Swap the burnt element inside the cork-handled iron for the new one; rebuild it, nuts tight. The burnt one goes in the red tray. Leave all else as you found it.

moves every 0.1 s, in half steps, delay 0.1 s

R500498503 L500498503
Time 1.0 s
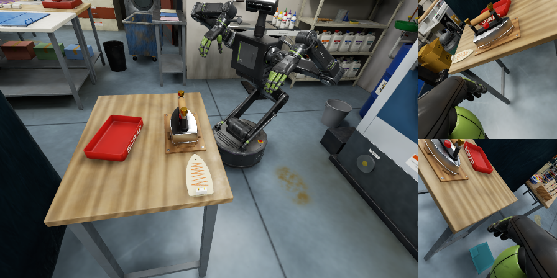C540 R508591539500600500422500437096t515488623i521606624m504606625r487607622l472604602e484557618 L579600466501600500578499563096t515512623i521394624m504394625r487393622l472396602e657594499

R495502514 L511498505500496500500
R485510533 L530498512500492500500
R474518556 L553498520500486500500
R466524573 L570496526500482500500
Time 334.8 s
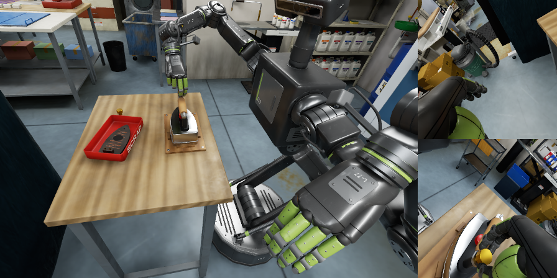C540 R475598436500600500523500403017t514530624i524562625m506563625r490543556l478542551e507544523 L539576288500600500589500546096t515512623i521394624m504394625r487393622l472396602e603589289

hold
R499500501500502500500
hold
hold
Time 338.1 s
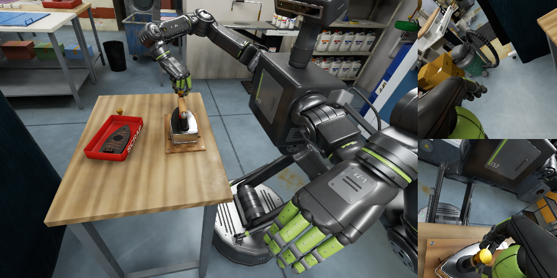C540 R475598436500600500593500463019t515530624i524563625m506563625r490540561l479540555e491549504 L539577289500600500589500546096t515512623i521394624m504394625r487393622l472396602e603589289

R500498503500526500500e513492518
R500498503500546500500r500501498l500501498
R500498503500554500500t502515496m499491497l500501498
R500498503500554500500t504517495i498491497m499490496r500501498
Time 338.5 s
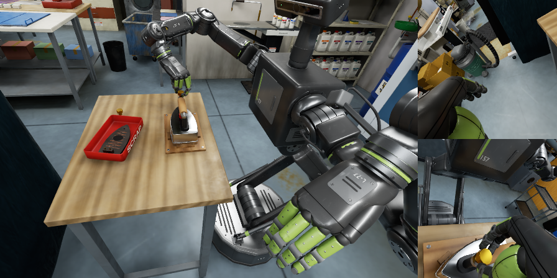C540 R475598436500600501581500442018t513530624i524563625m506563625r490540558l479541553e495548510 L539577289500600500589500546096t515512623i521394624m504394625r487393622l472396602e603589289

R500500503500554500500t507519494i498490497m499488495r499501499l500501499
R500500503499554501500t507520493m500488495
R500498503499554501500t508521493r500501499
R500498503500554500500i498490496r500502499e535488533
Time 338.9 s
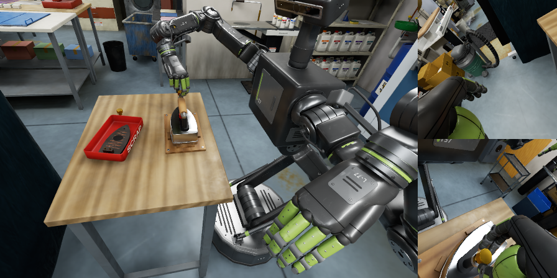C540 R475598436500600500552500414017t512531623i524563625m506563625r490541557l478542551e501547518 L539577289500600500589500546096t515512623i521394624m504394625r487393622l472396602e603589289

R501498501500556500500
R501498501500552500500
R501498501499534499500t510521493
hold
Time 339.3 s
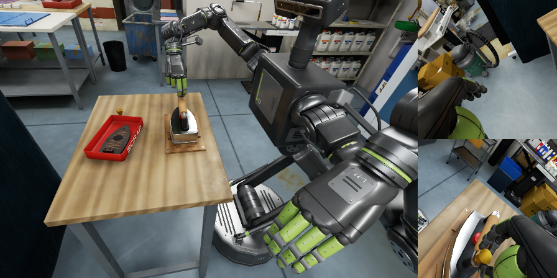C540 R475598436500600501516501401017t510531623i524562624m506563625r490543556l478542551e507544523 L539577289500600500589500546096t515512623i521394624m504394625r487393622l472396602e603589289

Rt512521493
hold
Rt510516495i498492498m500492497
R503498503500498500500t503506499i499497499m500497499
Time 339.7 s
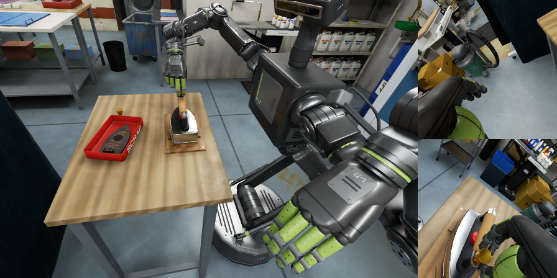C540 R475598436501600500514500401017t511530623i524563625m506562625r490543556l478542551e507545523 L539577289500600500589500546096t515512623i521394624m504394625r487393622l472396602e603589289

R503500503501494501500t499499500i500501500m500501500
R503500503500482500500t499497500i500503500m500503500
R503500503500468500500t500495500i500505500m500505500
R500498503500448500500t503494500i500506500m500507500r500498504l501498502
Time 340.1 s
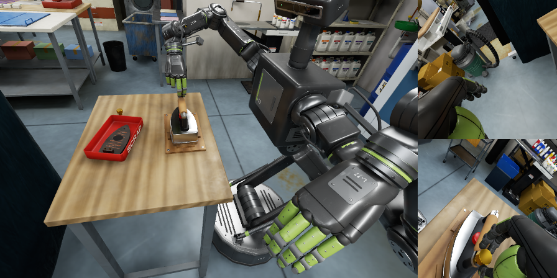C540 R475598436500600500527500404024t510527624i524566625m506566625r490543556l478542551e505546522 L539577289500600500589500546096t515512623i521394624m504394625r487393622l472396602e603589289

R499498501500430500500t504496500i500504500m500506500r500499503l500499503
R499500501500414500500m500503500r500498507l500498506
R499500501500406500500t502500500e451504430
R500498500499416499500t502500501r500500504l500500503
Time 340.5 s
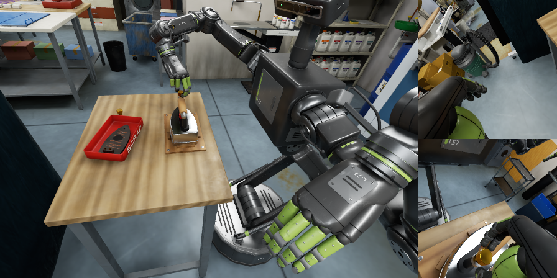C540 R475598436500600500578500437032t514523624i524570625m506571625r490540563l478539557e495548510 L539577289500600500589500546096t515512623i521394624m504394625r487393622l472396602e603589289

R500498500500438500500i499500501r500500502l501500502
R500500503500466500500r500500502
R501498504
Rr500500501l500500501
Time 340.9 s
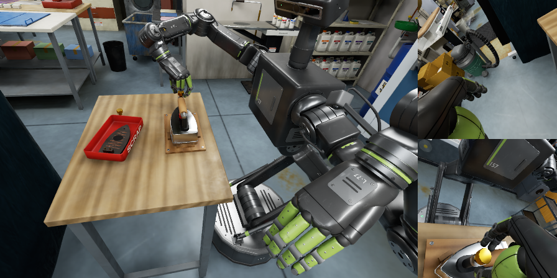C540 R475598436501600500593499463033t515523625i523570626m506571625r490540565l479539559e491548503 L539577288500600500589500546096t515512623i521394624m504394625r487393622l472396602e603589289

hold
Rt500506500i500494500m500494500
Rm500489500
Rt500505500i500493500m500495500
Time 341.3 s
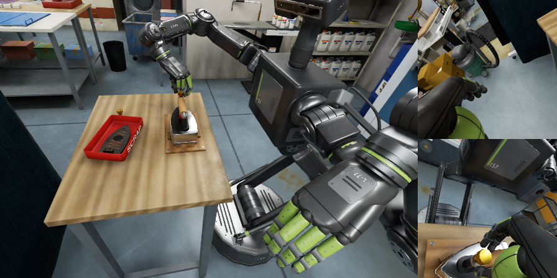C540 R475598436500600500593500463023t515527625i523566626m506565625r490540566l479539560e491548503 L539577288500600500589500546096t515512623i521394624m504394625r487393622l472396602e603589289

Rt500505500i500495500m500495500
Rt500505499i500496499m500497499
Rt501514496i499493497m500493497r500500498l500500498
Rt502518494i499491497m499492496r500500497l501500497
R500500503r500500497
Rt501517494i498490497m500490496r500500497l501501497
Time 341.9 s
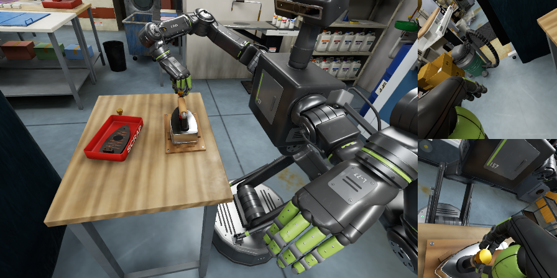C540 R475598436500600500593500463018t515530624i524563626m506563625r490540564l479539557e491548503 L539577289500600500589500546096t515512623i521394624m504394625r487393622l472396602e603589289

R500498503500502500500r500500497
R500498503500508500500t502517495m500491497r500500497l500500498
R500498503500526500500r500500497l500500498
R501498504500544500500
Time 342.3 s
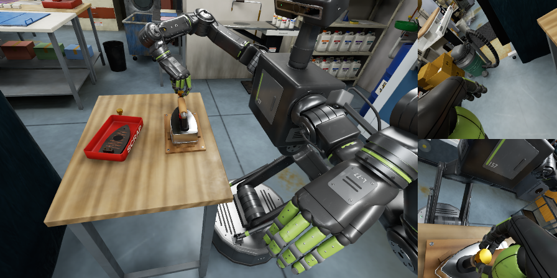C540 R475598436501600500591500458018t515530624i524563626m506563625r490540560l479540554e492548505 L539577288500600500589500546096t515512623i521394624m504394625r487393622l472396602e603589289

R500498503499554501500t503520494i498489497m499489496r500501497l500501498
R500498503499556501500t506522493i498489496m499488495l500501498
R499500501500554500500t508524492i498488496m499486494e532490542
R499498501500554500500t510524492r499501499l500501499
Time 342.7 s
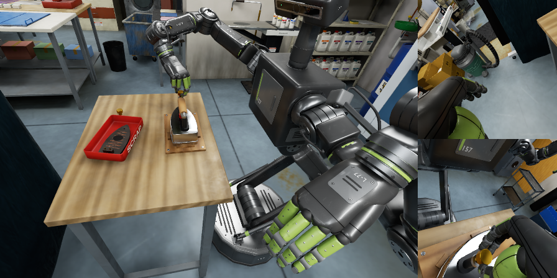C540 R475598436500600500568500426017t509531624i524561625m506563626r490541557l478541552e498547514 L539576289500600500589500546096t515512623i521394624m504394625r487393622l472396602e603589289

R499498501500554500500t512524492
R499498501500556500500r500502499
R499500501500556500500
R499500501499552501500t514524491
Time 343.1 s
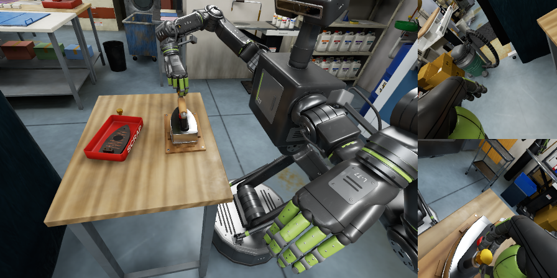C540 R475598436501600501533500406016t510531624i525561625m505563626r490543556l478542551e505546522 L539577289500600500589500546096t515512623i521394624m504394625r487393622l472396602e603589289

R499498501499532501500
R499498501500514500500
Rt514524491i496487495
hold
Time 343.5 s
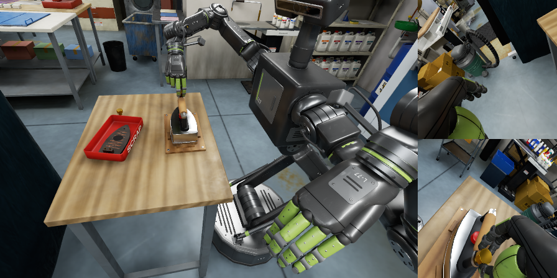C540 R475598436500600500514500401016t510531624i525562625m505562625r490543556l478542551e507545524 L539577289500600500589500546096t515512623i521394624m504394625r487393622l472396602e603589289

Rt511518495i497490497m500490496
R501500501500498500500t504506499i500496499m500497499
R501500501500494500500t500499500i501501500m500501500
R500500503500484500500t500497500i500503500m500503500
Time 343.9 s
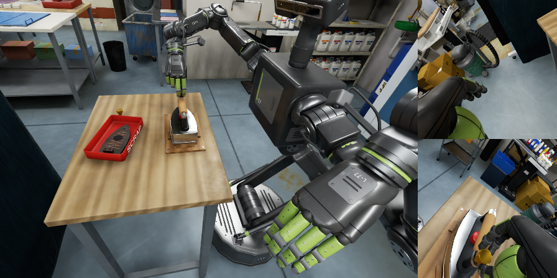C540 R475598436500600500517500401018t510529624i525563626m505563626r490543556l478542551e507545523 L539577289500600500589500546096t515512623i521394624m504394625r487393622l472396602e603589289

R500500503500468500500t500496500i500505500m500505500
R500500503500448500500t503493500i499508500m500508500r500498504l501498502
R500498503500432500500t504495500i499506500m501506500l500499503e461504457
R499498501500414500500t504498500i499503500m501502500r500498507l500498506
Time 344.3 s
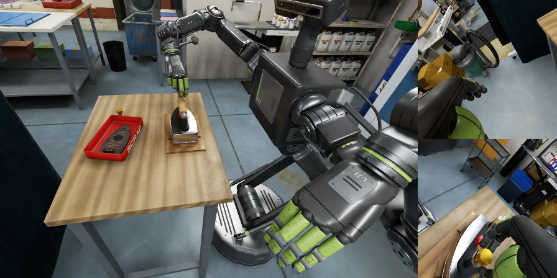C540 R475598436500600500551500414033t512523624i524570626m506571626r490541559l478540553e501547518 L539576289500600500589500546096t515512623i521394624m504394625r487393622l472396602e603589289

R500498500500404500500l500499504
R500500500500416500500i500499500l500500502
R500498500500438500500r500500502l500500502
R500498503500466500500r500500502
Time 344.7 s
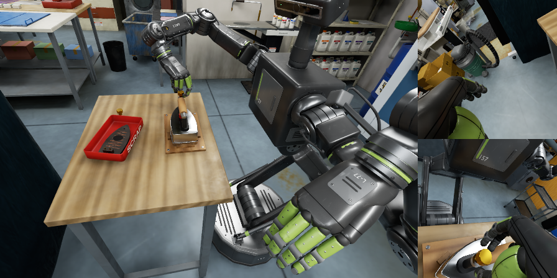C540 R475598436500600500591500458032t514523624i524570626m506570626r490540564l478540557e492548505 L539577288500600500589500546096t515512623i521394624m504394625r487393622l472396602e603589289

hold
Rr500500501l501500501
hold
Rt501505501i500494500m500494500
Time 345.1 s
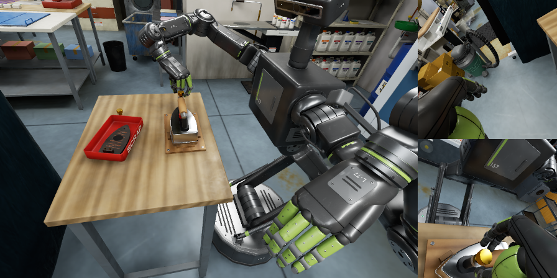C540 R475598436500600500593500463032t514523624i524570626m506570626r490540566l479539559e491548503 L539576289500600500589500546096t515512623i521394624m504394625r487393622l472396602e603589289

Rt501510501
Rt500505500i500494500m500494500
Rt500506500i500495500m500494500
Rt501509497i499495498m500495498
Rt502519494i498491497m500492496r500500497l500500498
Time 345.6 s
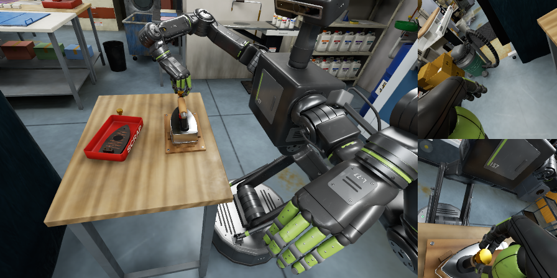C540 R475598436500600500593500463020t515529625i524563626m506564626r490540566l479539559e491548503 L539577289500600500589500546096t515512623i521394624m504394625r487393622l472396602e603589289

Rt502525490i498489496m499489494
R501498501r500500497l501500497
Rt502525491i498487496m499488495r500500497
R501498501500502500500l501500498
R501498501500508500500r499500497l500500498
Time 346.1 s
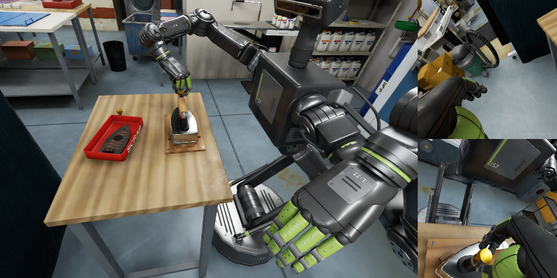C540 R475598436501600500593500463018t515531624i524563625m506563625r491540561l479540556e491548503 L539577289500600500589500546096t515512623i521394624m504394625r487393622l472396602e603589289

R501498501500526500500
R501498501500544500500t503525491r500501497l500500498
R501498501499554501500e529492545
R501498501499556501500t506525491i497489496r500501498l500501498
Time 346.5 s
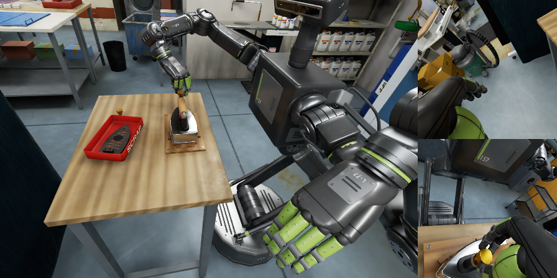C540 R475598436501600501582500442017t512531624i525562625m506563625r490541558l479540553e495548510 L539577289500600500589500546096t515512623i521394624m504394625r487393622l472396602e603589289

R500498500500556500500
R500498500500556500500t511525492m500487495r499501499
R500498500500554500500
R499498501499554501500t515524491i497489496r500501499l500501499
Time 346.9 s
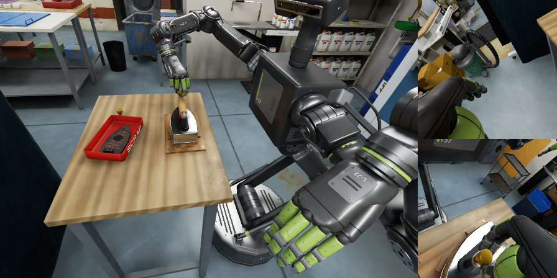C540 R475598436500600501552500414016t507532624i524562625m506563625r490542557l478541552e501547518 L539577289500600500589500546096t515512623i521394624m504394625r487393622l472396602e603589289

R501498504500556500500
R504498504500552500500t515524491i497487495m500491496r500501499e536482526
R506498503500532500500
R507498504500512500500t515523492i497484495m500495498
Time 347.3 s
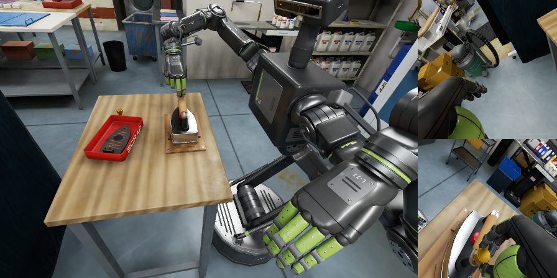C540 R474598436500600500516500401013t509533623i524563625m506558623r490542556l478542551e507544523 L539577289500600500589500546096t515512623i521394624m504394625r487393622l472396602e603589289

hold
Rt516523491
R509498503t513517495i498489497m500497499
Rt505506499i499496499m500499500
Rt500499500i500501500m500501500
Rt500497500i500503500m500503500
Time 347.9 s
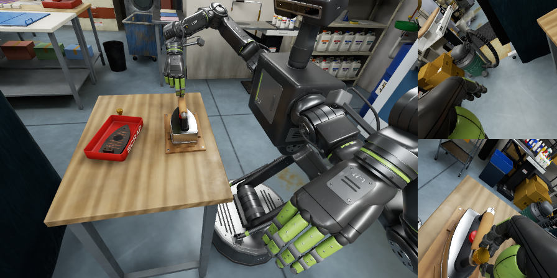C540 R474598436500600500513500401014t508533624i524564626m506559624r490543556l478542551e508544523 L539577289500600500589500546096t515512623i521394624m504394625r487393622l472396602e603589289

R507498504t501495500i500505500m500505500
Rt505489500i500510499m500512500r500500503l500499504
Rt507489500i500506499m500513500r500499504l500499503
Rt505494501m500509501r500498507l501498506
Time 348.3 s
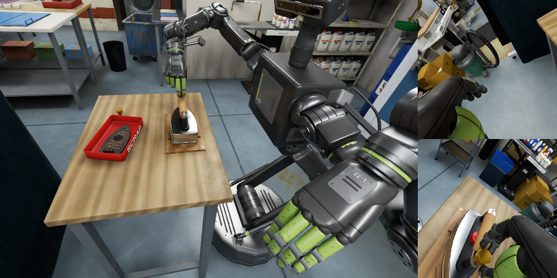C540 R475598436500600500514500401032t511524624i524572625m506569624r490542558l478541553e508544524 L539576289500600500589500546096t515512623i521394624m504394625r487393622l472396602e603589289

Rt502499500m500502501r500499504l500499503
Ri499499501m500498501r500501503l500500503
Rt501501500r500500502l500500502
Rm500499500r500500502l501499502
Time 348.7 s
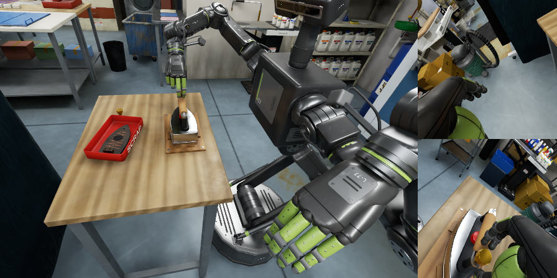C540 R475598436500600500514500401037t514521624i524573626m506573625r490542563l478540557e508544524 L539577289500600500589500546096t515512623i521394624m504394625r487393622l472396602e603589289

Rl501500501
Rr500499501l501500501
Rr500499501
Rr500499501
R499500501
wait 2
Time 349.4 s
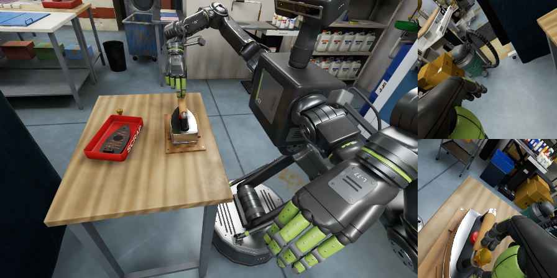C540 R475598436500600500514500401036t515521624i523572626m506572625r490540566l479539559e508544523 L539577289500600500589500546096t515512623i521394624m504394625r487393622l472396602e603589289

R500498503
hold
R499484501500496500500
R499460501500488500500
R496450499500470500500
R493458496500442500500
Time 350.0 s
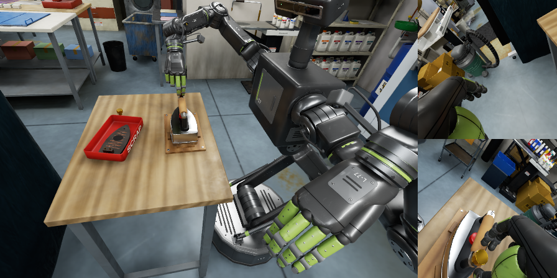C540 R475593436500600500521500402036t515521624i523572626m506572625r490540566l479539559e506543521 L539576289500600500589500546096t515512623i521394624m504394625r487393622l472396602e603589289

R491470492500422500500
R489482492500414500500
R489490492500412500500
R490494493500410500500
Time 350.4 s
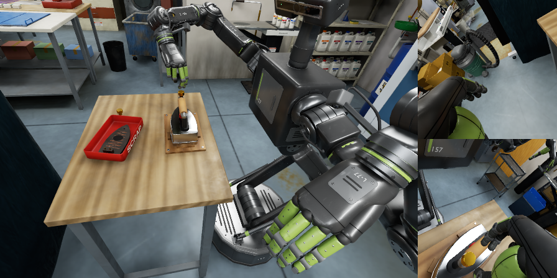C540 R472587434500600500571500429036t515521624i523572626m506572625r490540566l479539559e495544507 L539577289500600500589500546096t515512623i521394624m504394625r487393622l472396602e603589289

R491496494500410500500e460500412
R491498494500412500500
R491498494500416500500
R490502496501422501500e490480424
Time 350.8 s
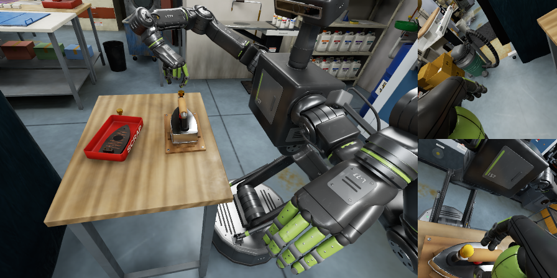C540 R470587432500600499599499489036t515521624i523572626m506572625r490540566l479539559e487545489 L539577288500600500589500546096t515512623i521394624m504394625r487393622l472396602e603589289

R487504496501426501500e520434416
R484502499500424500500e541412403
R480502500500418500500e544428406
R473508502499412501500e530462429
